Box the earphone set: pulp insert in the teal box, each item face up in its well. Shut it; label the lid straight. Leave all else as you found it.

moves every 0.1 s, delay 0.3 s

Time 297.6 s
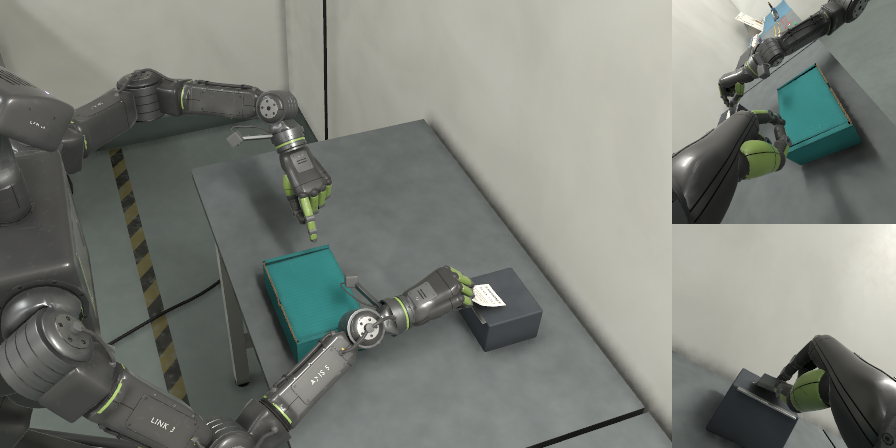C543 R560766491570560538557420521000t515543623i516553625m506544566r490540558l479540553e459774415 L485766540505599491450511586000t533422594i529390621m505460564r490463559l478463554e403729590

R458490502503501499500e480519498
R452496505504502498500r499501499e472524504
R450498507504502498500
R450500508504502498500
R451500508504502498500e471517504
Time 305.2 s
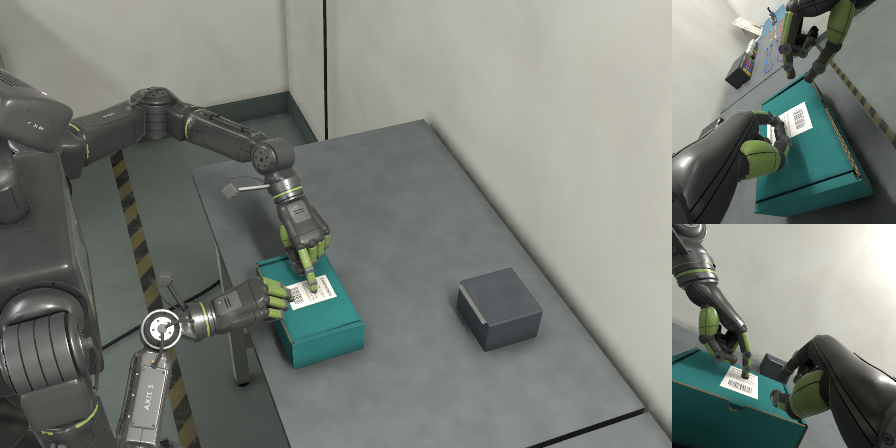C543 R479768485567564536565425513006t515532624i516561625m507544575r490540566l478539560e418792397 L485778517508599488451514586000t533422594i525391622m505460564r490463559l478463554e409736586

L491507497
Li504509502
L497508499i504509502
Li505508502
Li505509503
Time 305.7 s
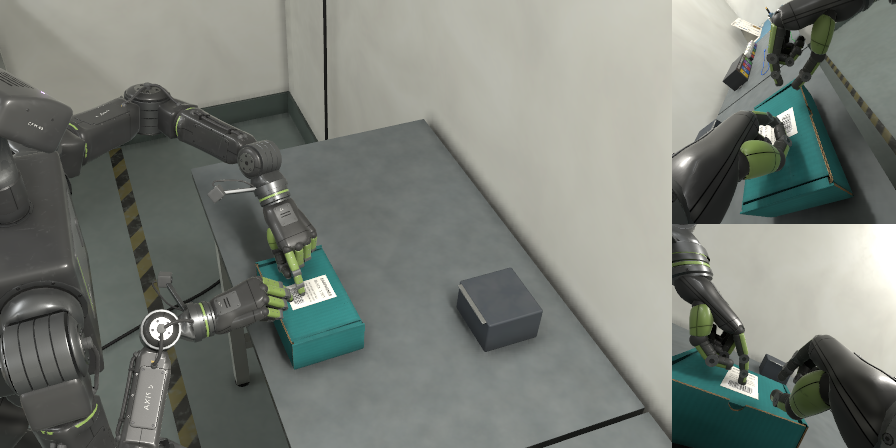C543 R479768485568564536564424513006t515532624i516561625m507544575r490540566l478539560e418792397 L479779516508599488450514586000t533422594i524392622m505460564r490463559l478463554e406735588

L496505499i505509503
L496498499i506509503
L496489499i506509502
L495480502i504506502
L493473508i500497499
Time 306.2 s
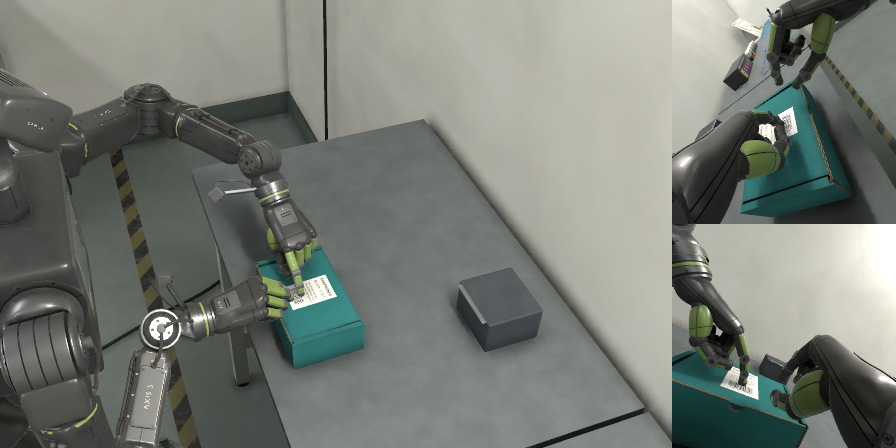C543 R479768485568564536564424513006t515532624i516561625m507544575r490540566l478539560e418792397 L479779516508599488450514586000t533422594i527391622m505460564r490463559l478463554e406735588

L487474520i497492498
L481478531i497492498
L478480536
L478482535i499498499e467486513
L481485529e473488509
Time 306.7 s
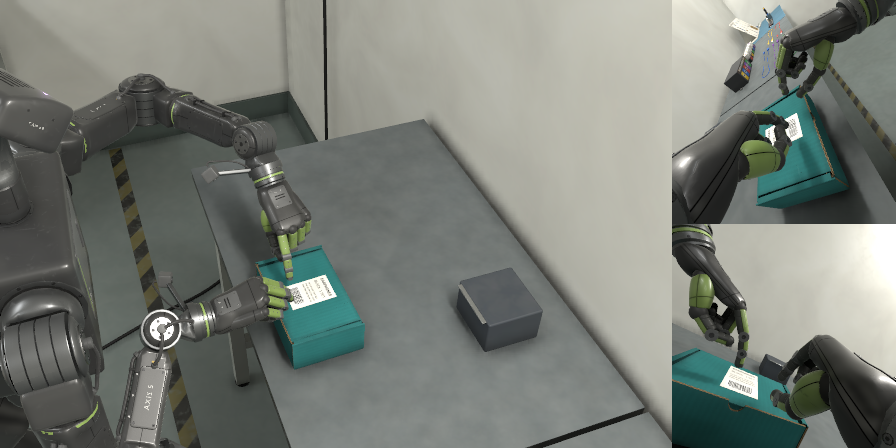C543 R479768485568564536564424513006t515532624i516561625m507544575r490540566l478539560e418792397 L476769521506599491451511586000t533422594i531395623m505460564r490463559l478463554e403730591

L486489522
L493494511
hold
hold
hold
